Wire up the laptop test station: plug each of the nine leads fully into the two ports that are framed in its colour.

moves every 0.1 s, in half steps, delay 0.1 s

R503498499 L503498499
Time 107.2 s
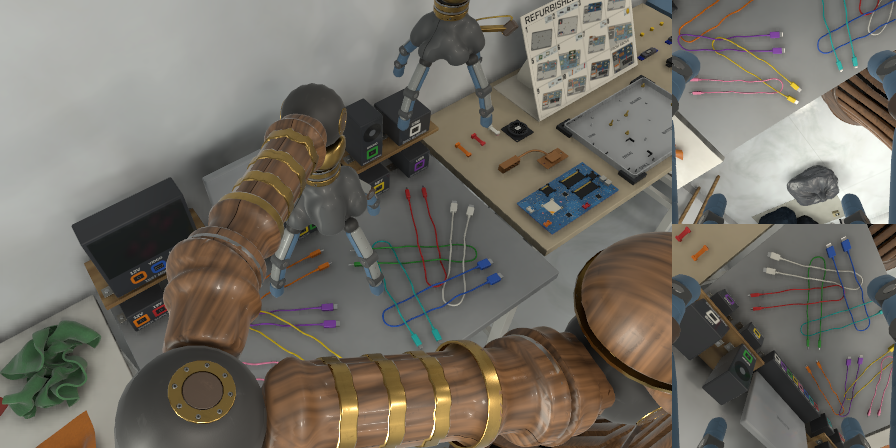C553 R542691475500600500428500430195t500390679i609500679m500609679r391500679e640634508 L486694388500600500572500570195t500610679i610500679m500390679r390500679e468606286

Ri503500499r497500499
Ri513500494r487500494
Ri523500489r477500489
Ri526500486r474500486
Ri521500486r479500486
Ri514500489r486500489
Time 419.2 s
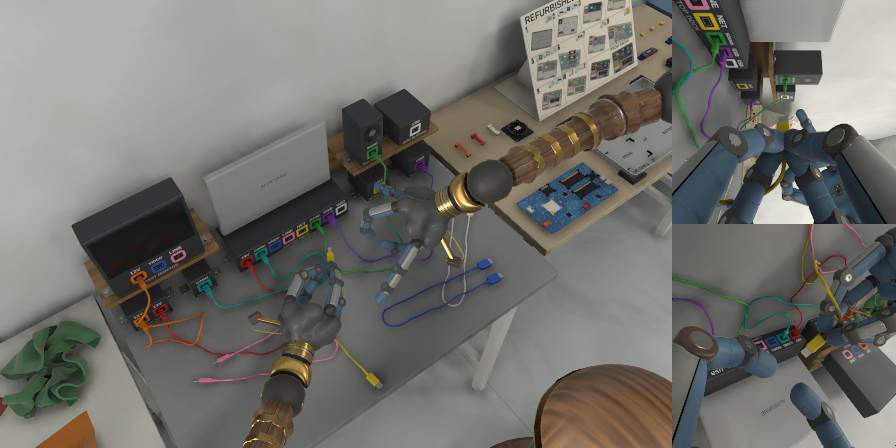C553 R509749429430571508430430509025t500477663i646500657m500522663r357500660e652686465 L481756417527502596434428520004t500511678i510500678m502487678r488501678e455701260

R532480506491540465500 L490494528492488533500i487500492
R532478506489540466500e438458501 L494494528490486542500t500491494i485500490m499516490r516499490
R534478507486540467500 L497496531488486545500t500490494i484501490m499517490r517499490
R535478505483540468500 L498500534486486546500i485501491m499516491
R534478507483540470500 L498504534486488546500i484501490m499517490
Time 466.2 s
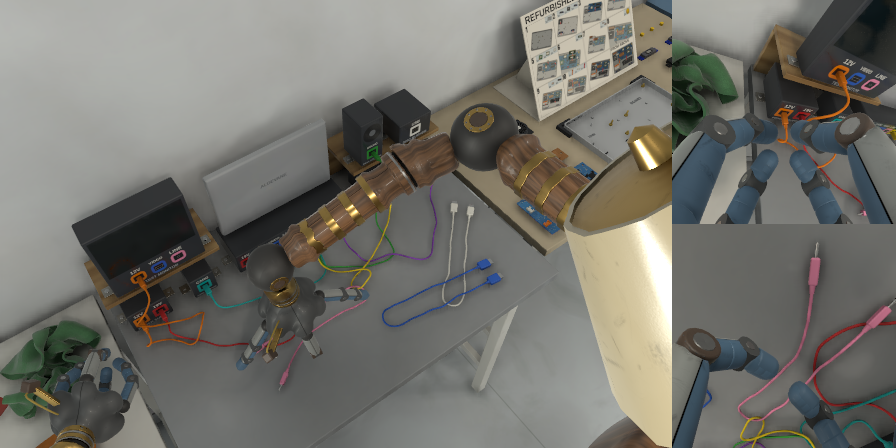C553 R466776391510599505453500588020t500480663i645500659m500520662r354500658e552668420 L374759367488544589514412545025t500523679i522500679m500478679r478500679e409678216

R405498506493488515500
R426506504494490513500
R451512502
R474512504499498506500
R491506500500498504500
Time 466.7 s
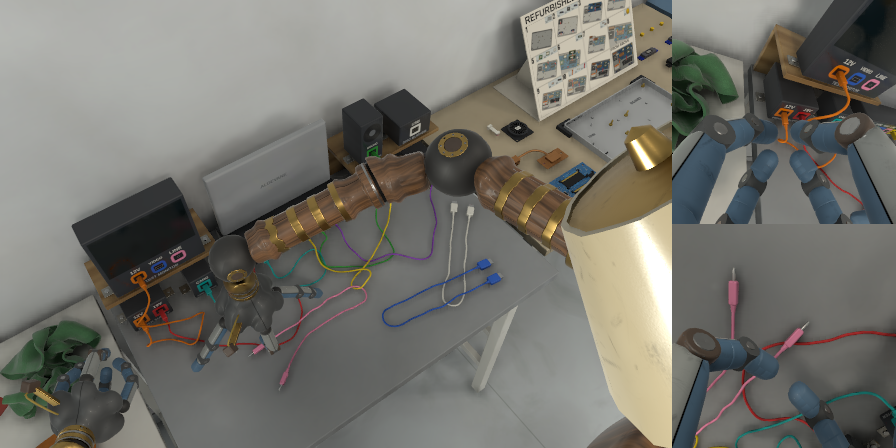C553 R444778392501600500445501584020t500480663i645500659m500520662r354500658e542674412 L374759367488544589514412545025t500523679i522500679m500478679r478500679e409678215

hold
hold
hold
R496514494500494500500
R490530489500490500500
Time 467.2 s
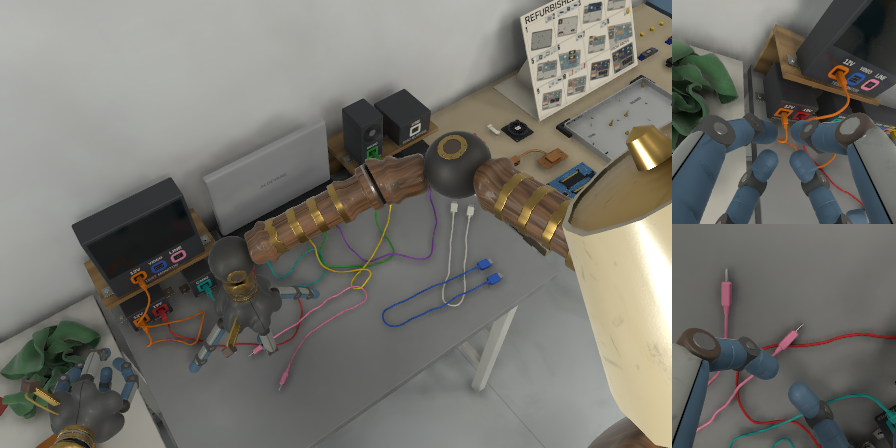C553 R443778392500600500444500583020t500480663i645500659m500520662r354500658e541675412 L374759367488544589514412545025t500523679i522500679m500478679r478500679e409678215

R492546490500492500500
R496554494
R500550496
R503536499
R503524499
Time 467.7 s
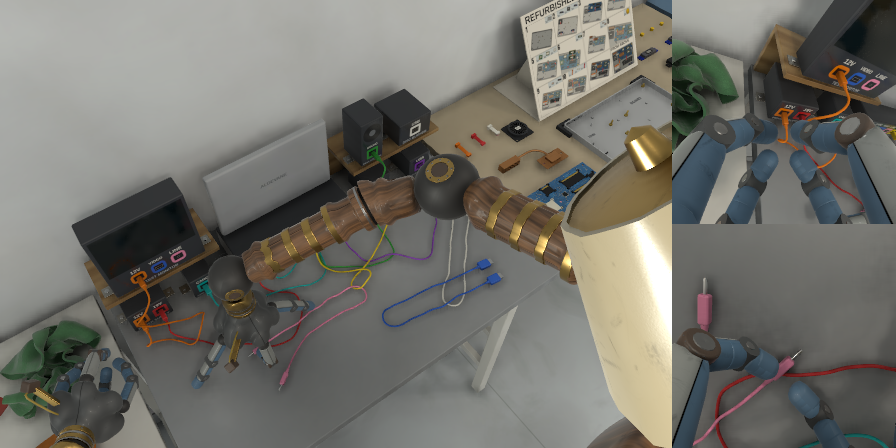C553 R441792390501600500440501580020t500480663i645500659m500520662r354500658e538683407 L374759367488544589514412545025t500523679i522500679m500478679r478500679e409678215

R503514499
R503506499
hold
hold
Rt500505500i501500499m500496500
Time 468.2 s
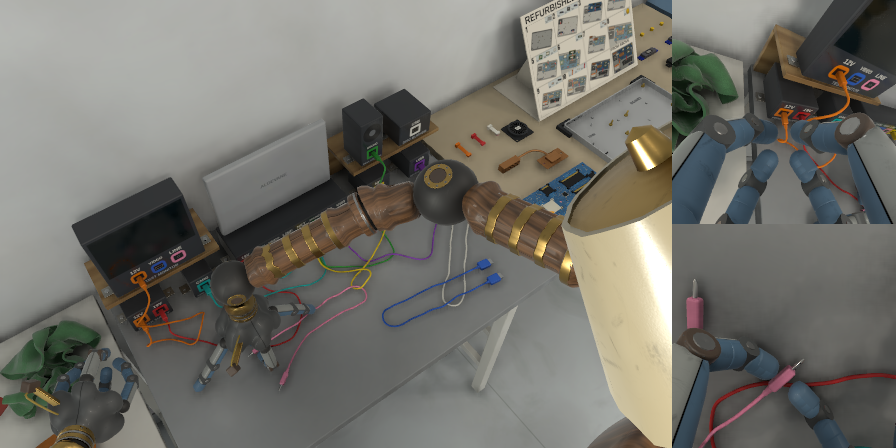C553 R441795390500600500440500580020t500480663i645500659m500520662r354500658e537685406 L374759367488544589514412545025t500523679i522500679m500478679r478500679e409678215

R503500499
Rt500505500m500495500
Rt500505500m500495500
Rt500505500
Rt500505500m500495500
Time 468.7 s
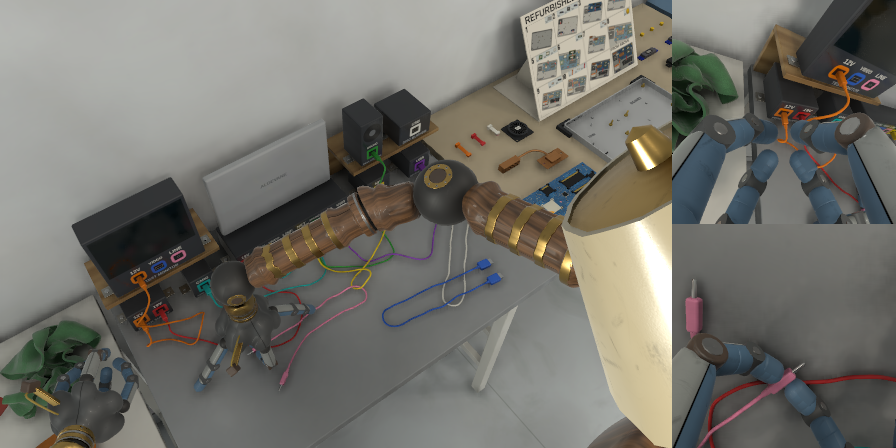C553 R441795390500600500440500580008t500487663i644500660m500515663r354500658e537685406 L374759367488544589514412545025t500523679i522500679m500478679r478500679e409678215

Rt500502499m500497499
Rt500504497i499500500m500493496r504500504
Rt500507495i495500504m500490493r508500506
Rt500507495i492500506m500489493
Ri494500505r508500506
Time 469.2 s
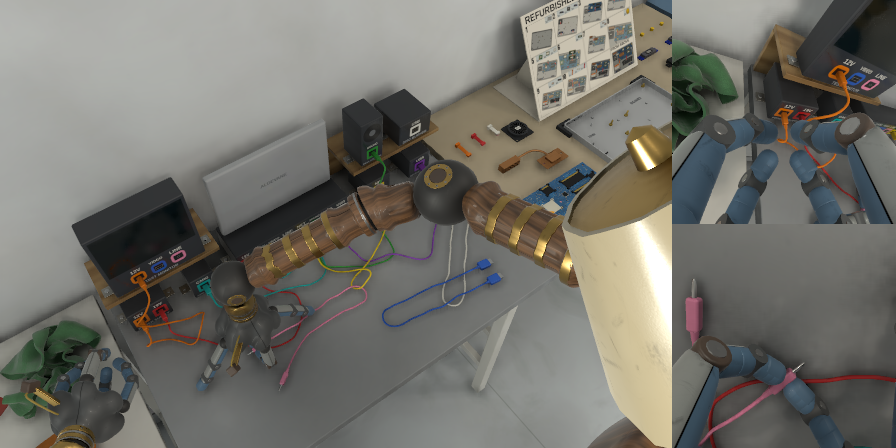C553 R441795390500600500440500580005t500489663i637500665m500513663r359500662e537685406 L374759367488544589514412545025t500523679i522500679m500478679r478500679e409678216

Ri496500503r508500506
Ri496500503
Rr508500506
hold
hold
R503498499i495500503r508500505
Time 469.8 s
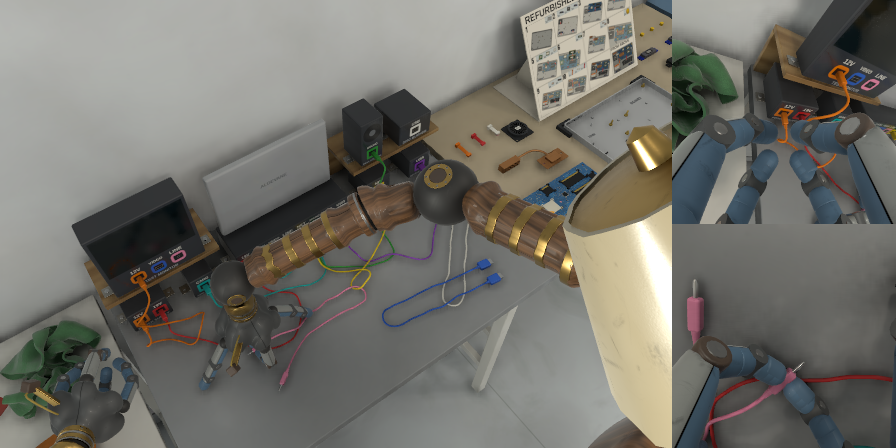C553 R441795390500600500440500580005t500489663i634500668m500513663r363500665e537685406 L374759367488544589514412545025t500523679i522500679m500478679r478500679e409678216

R503490499
R503484499r508500505
R503480499i495500503r508500505
R503472499i494500503r508500505
R502468501r508500505
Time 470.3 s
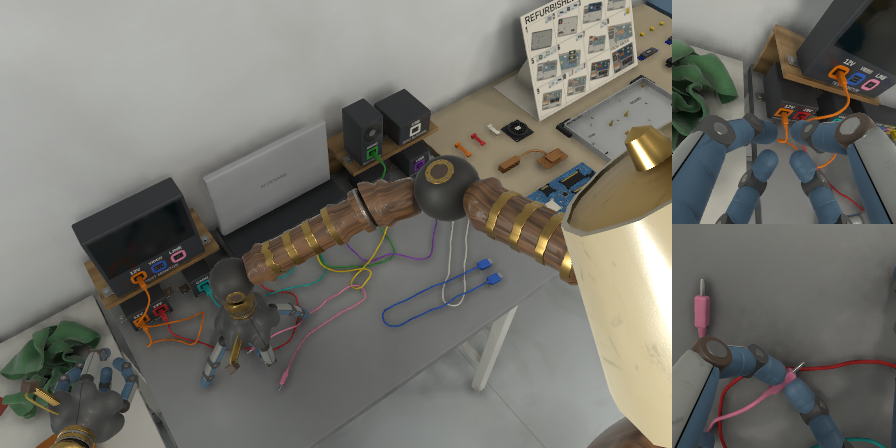C553 R441791390500600500440500580005t500489663i627500672m500513663r373500671e538683407 L374759367488544589514412545025t500523679i522500679m500478679r478500679e409678216

R502462501i495500503r509500504
R503458499i495500503r507500503
R503460499
R503468499i498500501r502500501
R503482499
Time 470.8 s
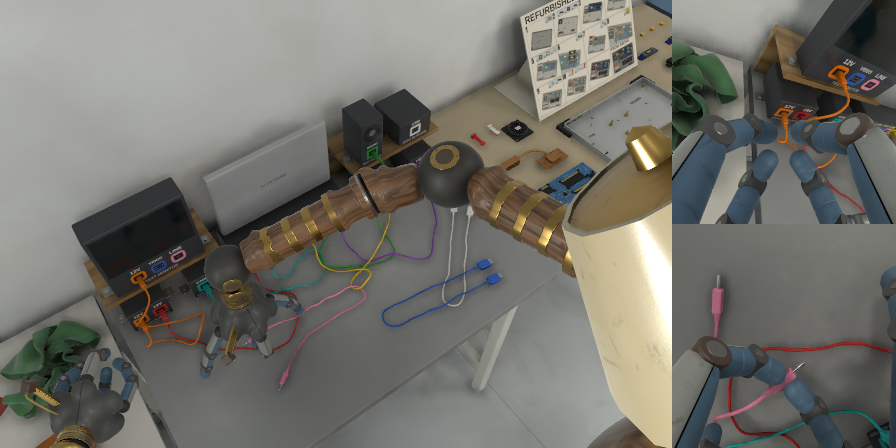C553 R441781390500600500440500580005t500489663i620500676m500513663r383500676e539678409 L374759367488544589514412545025t500523679i522500679m500478679r478500679e409678215

R503492499
hold
hold
R507478503t500507494m500488492r499500500
R514458508498504499500t500511491i501500499m500483487
R522452514489514495500i500500499m500482486
